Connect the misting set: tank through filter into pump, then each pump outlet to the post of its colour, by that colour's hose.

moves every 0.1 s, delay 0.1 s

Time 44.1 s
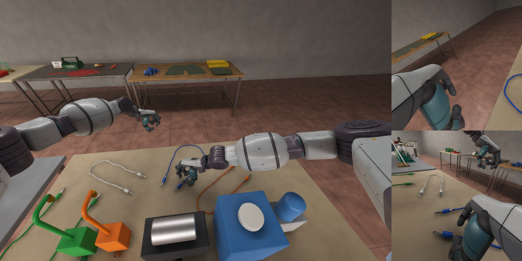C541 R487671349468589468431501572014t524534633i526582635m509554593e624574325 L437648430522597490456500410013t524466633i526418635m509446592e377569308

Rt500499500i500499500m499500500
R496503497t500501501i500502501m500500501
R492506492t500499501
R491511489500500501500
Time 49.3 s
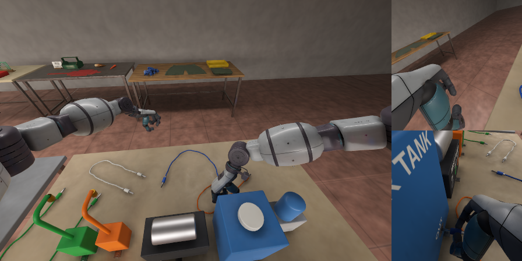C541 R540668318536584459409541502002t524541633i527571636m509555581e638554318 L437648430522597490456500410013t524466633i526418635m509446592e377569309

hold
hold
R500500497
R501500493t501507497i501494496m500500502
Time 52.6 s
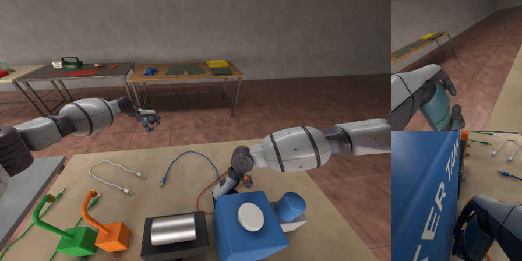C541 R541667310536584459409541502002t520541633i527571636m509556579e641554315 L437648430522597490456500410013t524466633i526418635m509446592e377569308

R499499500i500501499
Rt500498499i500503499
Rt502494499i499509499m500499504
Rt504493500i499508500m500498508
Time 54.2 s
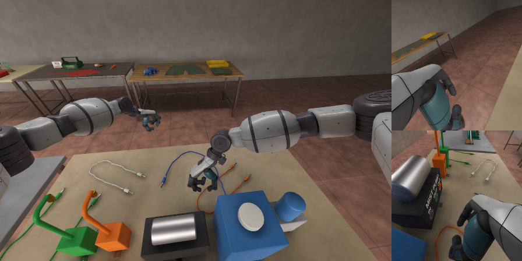C541 R511657330521588458405528511013t524535634i526581635m509555592e626553328 L437648430522597490456500410013t524466633i526418635m509446592e377569308

R454505528502505508500e473515516
R453505529502505508500e473515514
R454506529503505508500e472517513
R454508528503506508500e472518511
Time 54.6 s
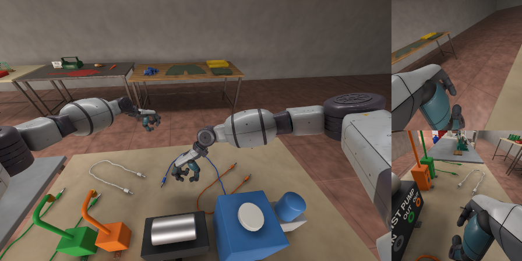C541 R490658342509590458403517518013t524535634i526581635m509555592e613559335 L437648430522597490456500410013t524466633i526418635m509446592e377569308

R454511527502506508500e471521510
R455512528503505508500e470521509
R460516524503505508500e473523506
R468519520503504506500
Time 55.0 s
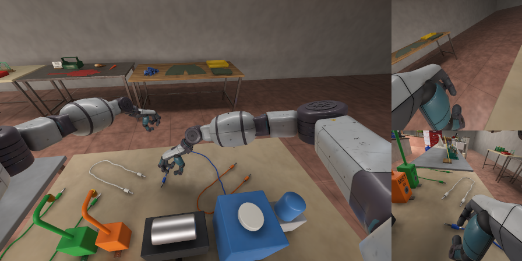C541 R470663354496592460403506525013t524535634i526581635m509555592e600568340 L437648430522597490456500410013t524466633i526418635m509446592e377569308

R479519514502503504500
R489518507502502503500
R496512502
hold
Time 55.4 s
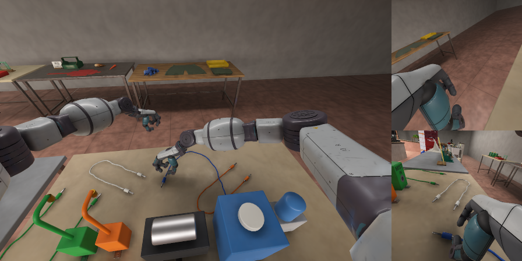C541 R461670359489592462404501529013t524535634i526581635m509555592e592577340 L437648430522597490456500410013t524466633i526418635m509446592e377569308

hold
R500501500
R500502499
R499504495
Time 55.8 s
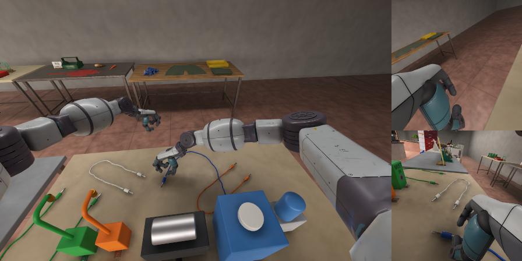C541 R461671359489592463404500529013t524535634i526581635m509555592e592577340 L437648430522597490456500410013t524466633i526418635m509446592e377569309

R498508489
R498513486499500500500
R498517487e496506499
R498516492
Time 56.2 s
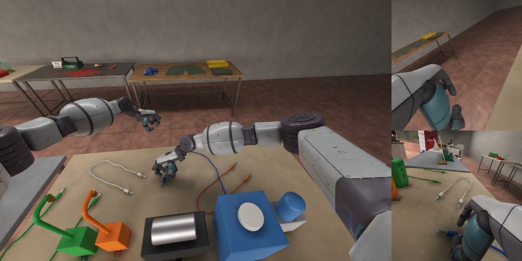C541 R461675354489592462404500529013t524535634i526581635m509555592e591579340 L437648430522597490456500410013t524466633i526418635m509446592e377569309

R499511498t500502499i500498500
R500508500t500505499i500495500
R500505500t500505500
R500504500i501495500
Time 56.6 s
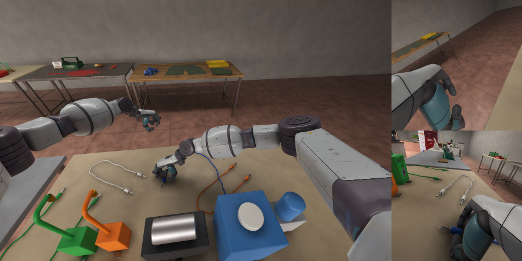C541 R460679353489592462404500529009t525537632i526578635m509555592e590581340 L437648430522597490456500410013t524466633i526418635m509446592e377569309

Ri500495500
hold
Ri500495500
Rt499503500i500501500
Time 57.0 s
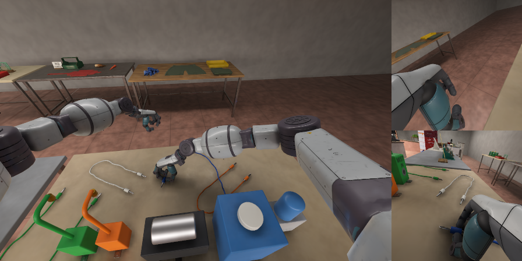C541 R460679354489592462404501529004t525539633i527573635m509555592e590581340 L437649430522597490456500410013t524466633i526418635m509446592e377569309

R500504499t500503499i501496498m500500499
Rt500508497i502492496m500500496
Rt500511495i502488494
Rm500500496
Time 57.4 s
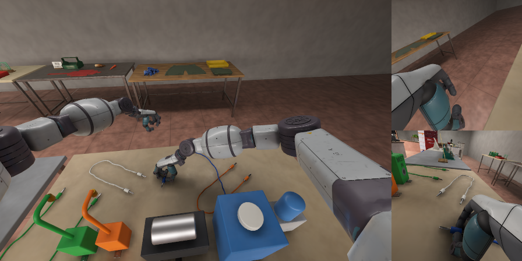C541 R460679354489592462404500529002t525541632i528571634m509555590e590582340 L437648430522597490456500410013t524466633i526418635m509446592e377569309

R499501499t500512496i502488495m500500496
R499500499m500500496
Rm500500496
R500500500t501512495i502488494m500500496
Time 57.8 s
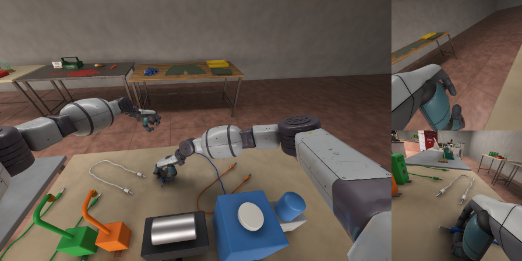C541 R460679353489592462404500529001t525541632i528571635m509555585e590581340 L437648430522597490456500410013t524466633i526418635m509446592e377569309

hold
Rt501511496i502490495m500500496
Rt500507498i501494497
Rt500505499i500495498m500501497
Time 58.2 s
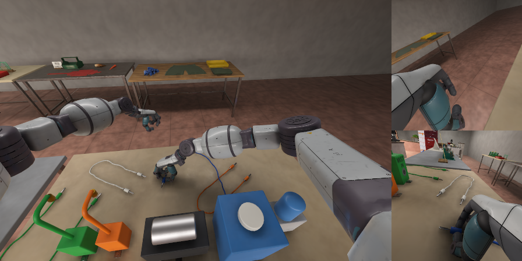C541 R460679353489592462404500529001t525541632i528571635m509555580e590581340 L437648430522597490456500410013t524466633i526418635m509446592e377569309

Rt500505498
Ri501495497
R500500499t501504498
R502494499i501496498
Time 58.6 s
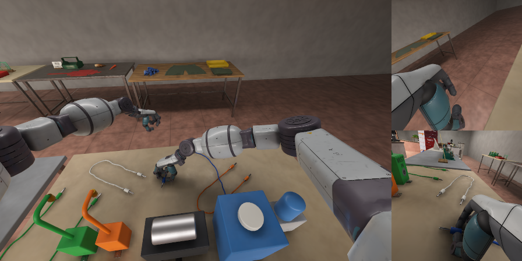C541 R460679353489592462404500529002t525541633i527571635m509556578e590581340 L437648430522597490456500410013t524466633i526418635m509446592e377569309

R504486499t501503499
R512480499500499500500i500497499
R523478497500498500500t500503499e523485497
R535479495500497500500m500500501e533485492
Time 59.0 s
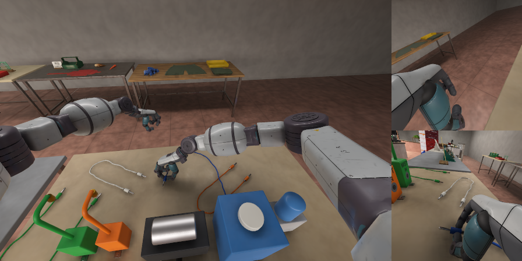C541 R464672353489592462404500528003t525540633i527571636m509556578e594578339 L437648430522597490456500410013t524466633i526418635m509446592e377569309

R543480494499496500500t500504499i501496498e540488487
R548480494499496500500t501505498i501495497e543489482
R550482492499496500500e543490480
R550484492499496500500t501506498i501494497m500500499e542491478
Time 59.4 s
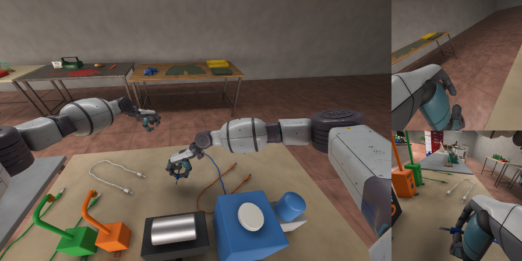C541 R483664350491592462403500523002t525540633i527571635m509556579e610572334 L437648430522597490456500410013t524466633i526418635m509446592e377569308

R551488492499496500500e540493476
R552491493499496500500e539494474
R552494493499496499500t501507497i501493497e536495473
R553497492499496499500e534496472
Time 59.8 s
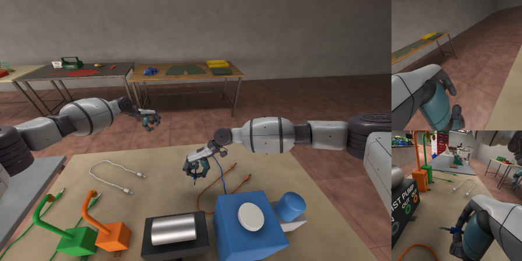C541 R505658347493592462402500518002t525541633i527571635m509556578e628568324 L437648430522597490456500410013t524466633i526418635m509446592e377569308

R553497492499496500500e533495471
R554498493499496500500e531495470
R554499493499495499500e528495471
R553501492499495499500e525494471
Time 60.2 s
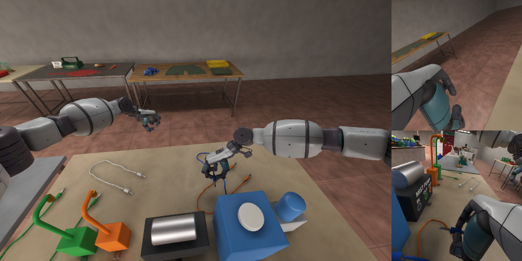C541 R528657343495592461401499512002t525541633i527571635m509556578e643566311 L437648430522597490456500410013t524466633i526418635m509446592e377569308

R552504492499496499500e523495472
R552508493499496500500e521496473
R552513493499496500500e518498475
R551514493499496499500e516498477
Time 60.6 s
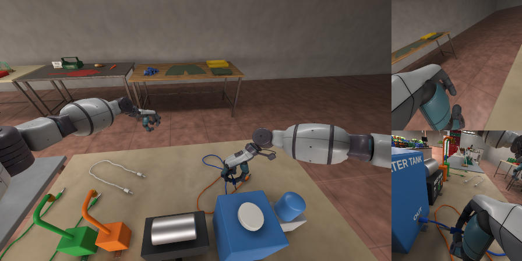C541 R551659340497592461400499506002t525541633i527571635m509556578e654564298 L437649430522597489456500410013t524466633i526418635m509446592e377569309

R549513492499496499500e513498479
R542515489499496499500e511499481
R533513487e509498484
R520512486
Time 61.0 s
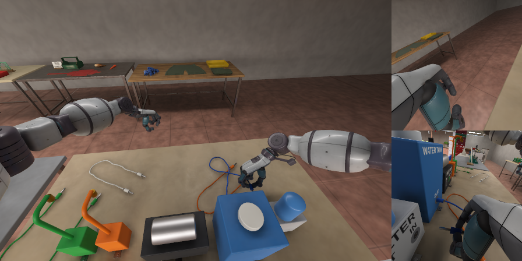C541 R570665336499592460400499501002t525541633i527571635m509556578e660563288 L437648430522597490456500410013t524466633i526418635m509446592e377569308

R511510487500499499500t501505499i501495498
R504505492t501503500i501497499m500500501
Rt501503499m500500502
hold
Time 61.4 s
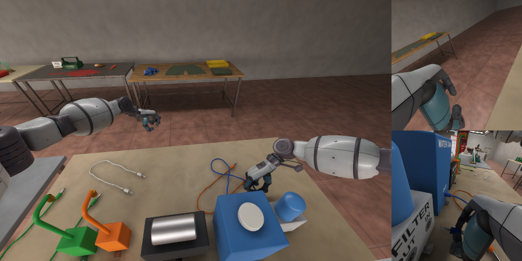C541 R575668331500592460400500500003t525540633i527571636m509556579e663563284 L437648430522597490456500410013t524466633i526418635m509446592e377569308

Rm500499502
hold
R500500499
R500500493
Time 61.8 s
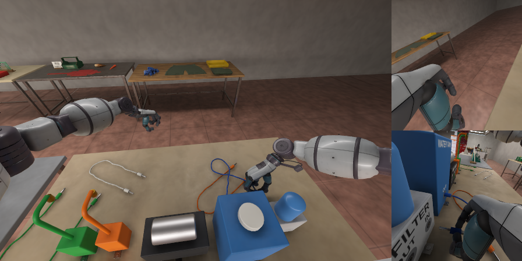C541 R575668331500592460400500500002t525540633i528571636m509555581e663563284 L437648430522597490456500410013t524466633i526418635m509446592e377569308

R500499487501500500500
R500499484502500500500
R501499485
R501499487
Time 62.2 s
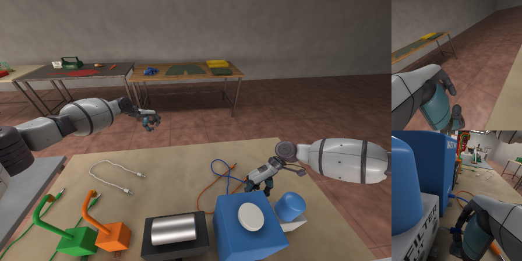C541 R574668326500592462400500500002t525540633i528571636m509555581e664562281 L437648430522597490456500410013t524466633i526418635m509446592e377569308

R501500490
hold
R500500498
hold
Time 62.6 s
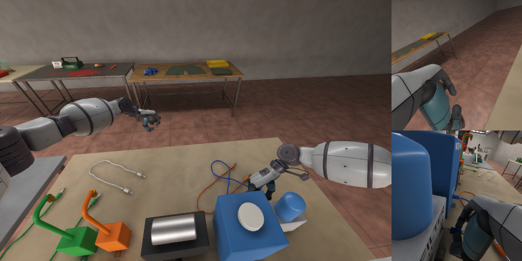C541 R575668323500592462400500500002t525540633i528571636m509555581e666561278 L437648430522597490456500410013t524466633i526418635m509446592e377569308

R500500500
Rt501505499i500495498m500500501
R501500497t501508497i501492496
R501500493t502512495i502489494
R501500493m500501498
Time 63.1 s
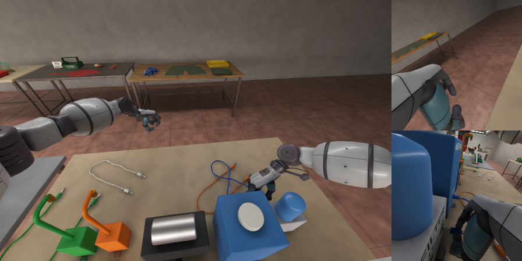C541 R575668322500592461400500500002t525541633i527571636m509555582e666561277 L437648430522597490456500410013t524466633i526418635m509446592e377569308

R501500494t503514494i503487493
R501500493t503516493i502485492
R502500491t504518491i503483490m500500499
R503501490t505520490i504481489m500500499
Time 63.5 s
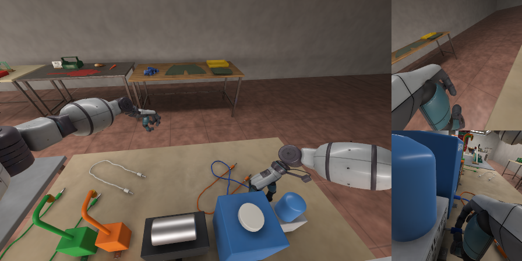C541 R575668320500592462400500500001t523542633i528571635m509556580e667561275 L437649430522597489456500410013t524466633i526418635m509446592e377569308

R503500490t505523488i504479487
R502499490t505525487i505477486
R501499489t506524487
R500500487t505523487i505476485
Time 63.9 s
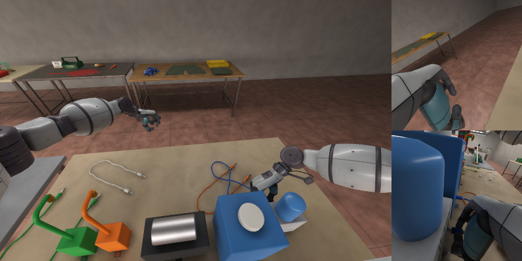C541 R576668318500592462400500500000t523543633i527571635m509556579e668560274 L437648430522597490456500410013t524466633i526418635m509446592e377569308

R499501485
R500502483
R502503483
R502502482
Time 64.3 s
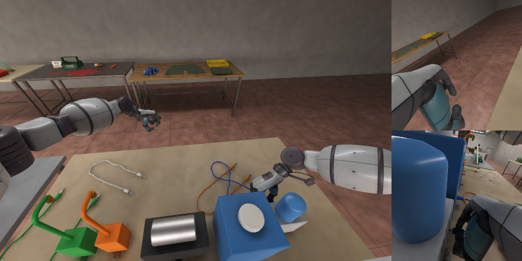C541 R576667317500592462400500500000t519543632i527571635m509556579e668560272 L437649430522597489456500410013t524466633i526418635m509446592e377569308

R503501484
hold
hold
R501501489
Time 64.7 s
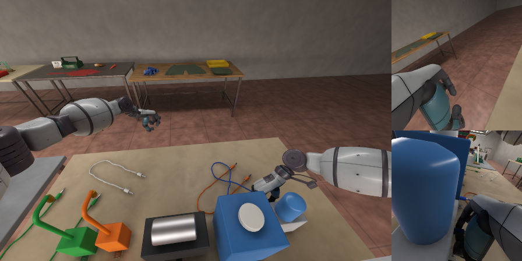C541 R577668314500592461400500501000t519543632i527571635m509556579e669559271 L437649430522597489456500410013t524466633i526418635m509446592e377569308

hold
R501501490
R501501493
R500501497
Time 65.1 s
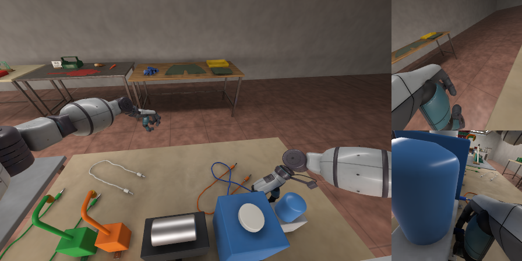C541 R576668314500592461400500501000t519543632i527571635m509556579e669559271 L437649430522597489456500410013t524466633i526418635m509446592e377569308

R499501500
R499501503
R499501503
Rt506522488i504478486m500500499
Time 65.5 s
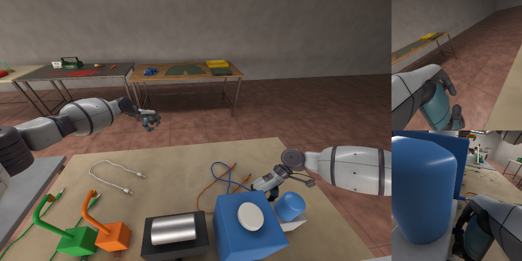C541 R576668316500592461400500500000t521543633i527570635m509556579e668560273 L437648430522597490456500410013t524466633i526418635m509446592e377569309

Ri505478486
Rt506524487i505478485
Rt505519491i503482490
R499500502t502507497i502493497
R499499502t501500500i501500500
Rt501499500i501501500
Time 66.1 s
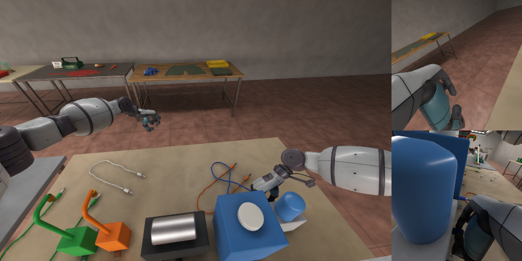C541 R576668316500592462400500500000t521542633i527570636m509556578e668560273 L437648430522597490456500410013t524466633i526418635m509446592e377569309

R500499501
R500499500t500500499i500501499
R500499499t500498499i500503499
Rt501493500i499509499m500499504
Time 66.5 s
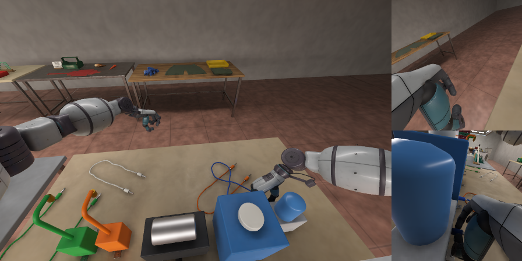C541 R576667316500592462400500500003t521540633i528572636m509556578e668560272 L437648430522597490456500410013t524466633i526418635m509446592e377569308

Rt502493500i498508500m500498508
R500500500t502497500m500499511
Rt502502500i499501500m500499509
R500498501m500501506 L499501498
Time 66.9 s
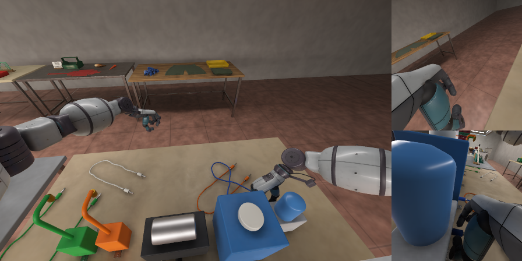C541 R576667316500592462400500500013t523533633i527580635m509554586e668560272 L437648430522597490456500410013t524466633i526418635m509446592e377569308

R501488506m500500504 L496503487499500499500
R504478512500498501500 L492506475499499498500
R510473520500494502500e499492506 L487509464499497497500
R518474526499491502500 L485511456498496496500e466498466
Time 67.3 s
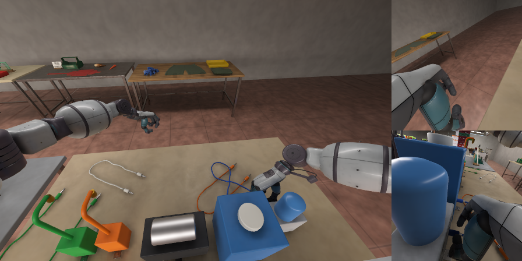C541 R577662318500592462400500499010t524536633i526580635m509554592e668559272 L435649425523597489457500410013t524466633i526418635m509446592e372569304

R527479526499490501500 L484511452497497495500e466498463
R535484521498492500500 L485509452498497495500e468499461
R540485506496497497500 L486510450498497495500e470500460
R542482492495502494500 L485507450498497495500e472498459
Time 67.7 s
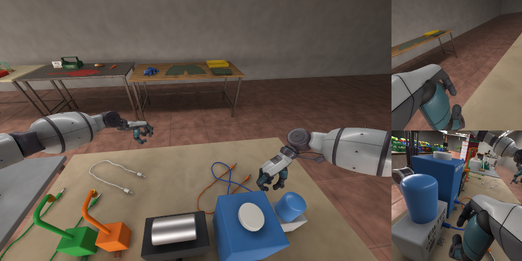C541 R588653329503592461401497486010t524536633i526580635m509554593e668556275 L429654405529595488462500408013t524466633i526418635m509446592e358568288

R543481481495507492500 L484507450497497495500e475499459
R543481475494510492500 L484511450497497495500e477500460
R543481474494511492500 L485514452498497495500
R541482474494510492500 L486517455498497495500
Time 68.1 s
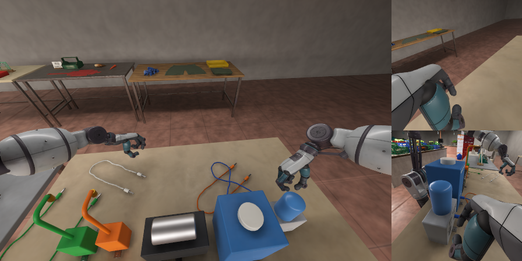C541 R606644322507588454400506495010t524536633i526580635m509554593e672551262 L423658384536592487466500406013t524466633i526418635m509446592e346567271

R534485471497508495500 L488518462498497496500
R526491467500504499500 L490521469498498497500
R515497461504499503500 L494521480499499498500
R505502459508496507500 L496518490
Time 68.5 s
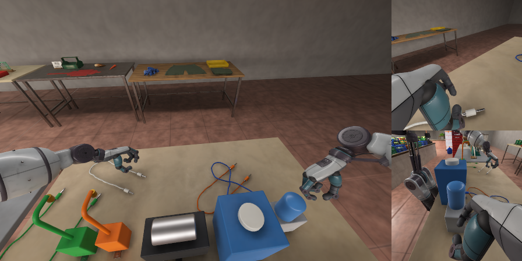C541 R621638309508586450401512506010t524536633i526580635m509554593e676546242 L418665366542590487471500404013t524466633i526418635m509446592e340569256

R499505462509495508500 L499511496499500499500
R498505469507496507500e499495465
R498502483504497505500
hold
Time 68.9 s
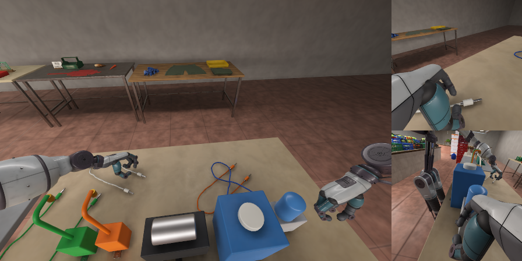C541 R622639293501592461400502501010t524536633i526580635m509554593e677542224 L417670364544589487471500404013t524466633i526418635m509446592e341571254

R500501501
hold
hold
hold
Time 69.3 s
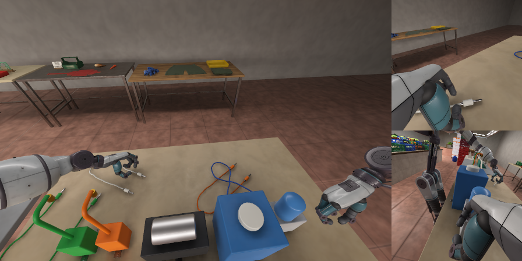C541 R621640292500592462400500500010t524536633i526580635m509554593e676542222 L417671364544589487471500404013t524466633i526418635m509446592e340571254

L507502498
L515506497e502498507
L519512497
L517514498501499500500
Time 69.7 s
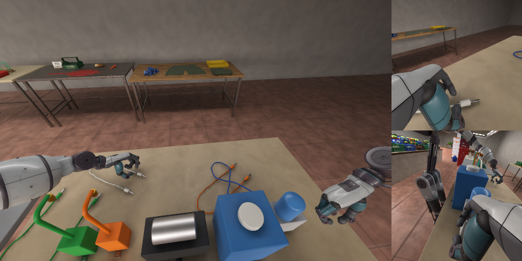C541 R621640292500592462400500500010t524536633i526580635m509554593e677542223 L420672363544589487471500404013t524466633i526418635m509446592e341571256

L510514498
L503511499t500498500i500501500
L499508500t500495500i500504500
L499505500i500504500
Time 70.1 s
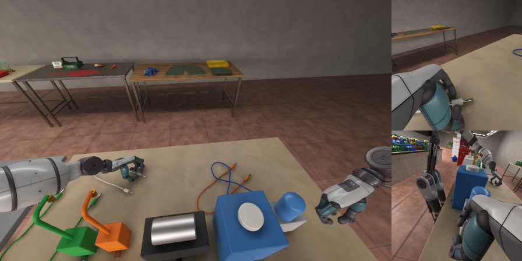C541 R621640292500592462400500500010t524536633i526580635m509554593e676542222 L425677362544589488472501404013t524465633i526418635m509446592e342573259

L500503500i500504500
Li500504500
Li500504500
Lt499499500i500505500
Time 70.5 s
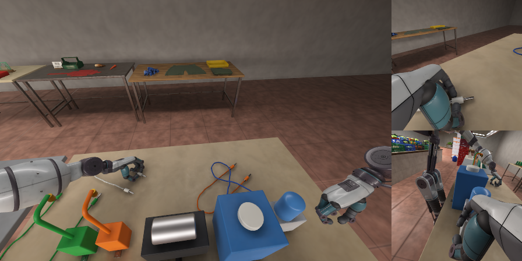C541 R621640292500592462400500500010t524536633i526580635m509554593e676542223 L425678363544589488472501404006t525461633i526423635m509446592e343574259

Lt499497500i500505500
Li500505500
Lt499499500i500501499
Lt500494497i501506496m500500497
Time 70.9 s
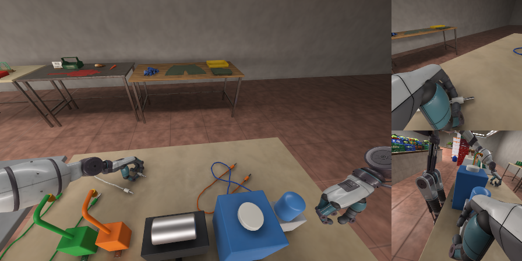C541 R621640292500592462400500500010t524536633i526580635m509554593e676542223 L425678363544589488472501404003t525460633i527428636m509446592e343574259

L501501500t501489495i502510494m500501496
L502494500t501490496i502509495
R500500500 L505486502500501500500i502508497m500500496
L514480505499504501500t500495499i501505499m500500496
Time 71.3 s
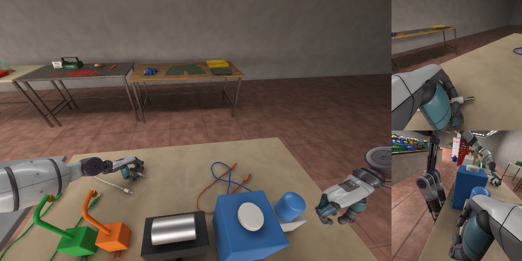C541 R621640292500592462400500500010t524536633i526580635m509554593e676542222 L425678362544589488472501404001t525459632i527429634m509447589e343573259

L526478508498507501500t500498500i500502500m500500496
L539480513497510501500t500497499i500503499m500500496e512497530
L547482517497512501500m500500496e518499539
L551484518497513501500t500497499i500503499m500499497e522501543
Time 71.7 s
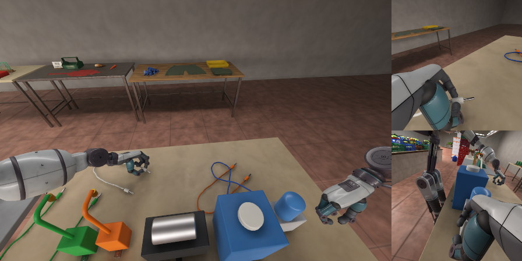C541 R622640292500592462400500500010t524536633i526580635m509554593e677542223 L435669366541589482463498407002t524459633i527428635m509447584e345571266

L552484517497513501500e526502544
L553484516496513501500m500498499e529502544
L553483515497513502500t501497499e531501542
L553489508499511502500e530501538
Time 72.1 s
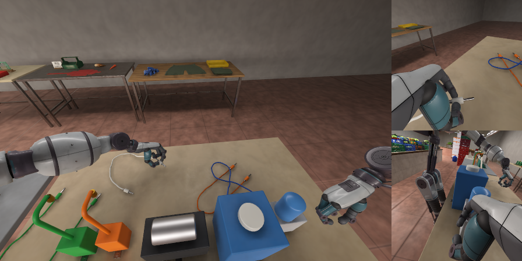C541 R621640292500592462400500500010t524536633i526580635m509554593e676542222 L457662372535589470446493416002t524459633i527428636m509445581e356572285

L554494502500510501500e528501533
L555498495501509500500m500500501e527502529
L555501490502507500500
L555503487503506501500
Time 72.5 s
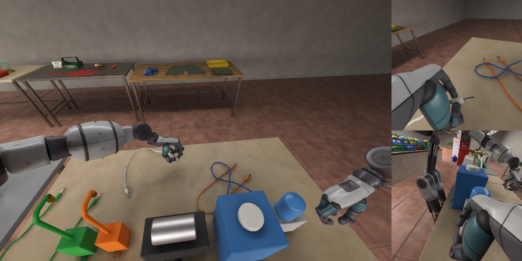C541 R621640292500592462400500500010t524536633i526580635m509554593e676542222 L481658373528589464433491426003t525460633i527428636m509444581e368572300

L555503487503507501500e529503524
L555503488502507500500e531502524
L555503488502507500500e533503524
L555504487502507500500e535504523
